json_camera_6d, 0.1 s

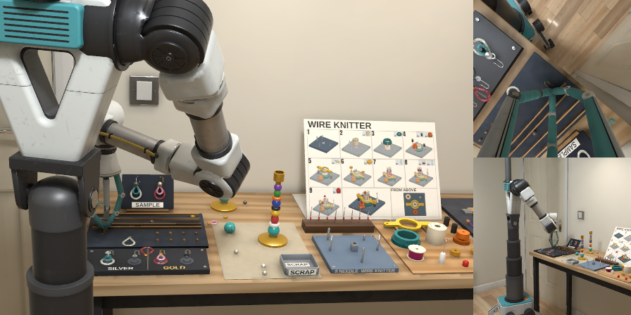R -344 175 1517, -7 94 33, -30 -33 89, 0, tips 0 -5 199, 6 3 199, -5 4 199. Base. Camera 720, 7 -94 -33
{"arm": {"position": [-0.344, 0.175, 1.517], "rotation": [-0.952, 0.036, -0.305, -0.299, -0.332, 0.894], "gripper": 0.000, "thumb": [0.000, -0.005, 0.199], "index": [0.006, 0.003, 0.199], "middle": [-0.005, 0.004, 0.199]}, "base": [0.000, 0.000, 0.000]}

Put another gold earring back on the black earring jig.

{"arm": {"position": [-0.343, 0.165, 1.513], "rotation": [-0.949, 0.042, -0.312, -0.308, -0.334, 0.891], "gripper": 0.000, "thumb": [0.000, -0.003, 0.200], "index": [0.004, 0.002, 0.199], "middle": [-0.005, 0.002, 0.199]}, "base": [0.000, 0.000, 0.000]}
